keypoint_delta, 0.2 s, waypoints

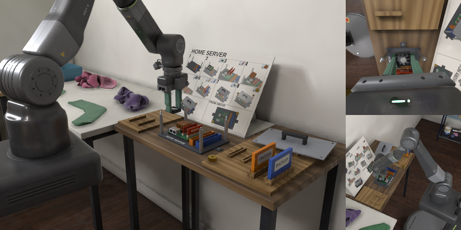R -6 351 1111, 0 100 0, 70 0 71, 39. Base. Camera 446, -1 32 95, 100 2 0

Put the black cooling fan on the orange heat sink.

R536514472500500507500500493 B500500500
